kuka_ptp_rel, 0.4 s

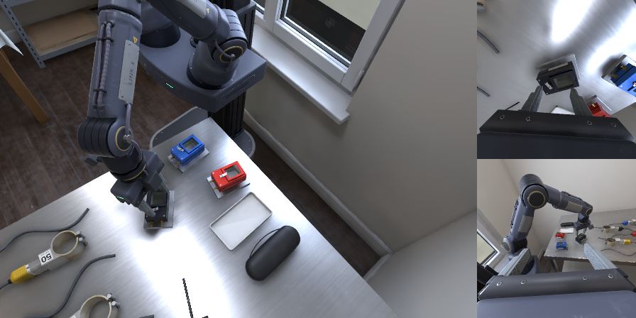R joints -16 13 -13 95 54 87 82, 394 -45 371, -18 93 -32, 98 14 -13, 110. L joints -23 49 -63 85 11 57 -98, 482 406 77, -11 23 -97, -93 -38 1, 55. Torso joints 477. Camera 586 715 712, -43 -34 -84, -69 72 6

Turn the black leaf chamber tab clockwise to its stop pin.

L: PTP_REL {A1 1.16, A2 -2.44, A3 3.06, A4 2.49, A5 -1.58, A6 -4.90, A7 -7.39}
